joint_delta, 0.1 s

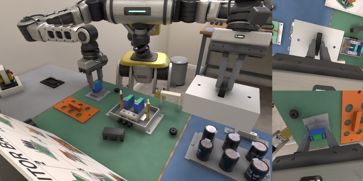R joints 75 47 -86 132 -103 91 12, 310 -142 56, 0 0 -100, 95 -32 0, 44. L joints 85 67 -70 108 -96 82 21, 490 298 206, 40 -13 -91, -32 -95 0, 13. Torso joints 387. Base. Camera 863 171 408, -82 -20 -54, -22 97 -2

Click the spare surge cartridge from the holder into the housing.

R531500530511552527508490 L500500500501500500500487 B500500500
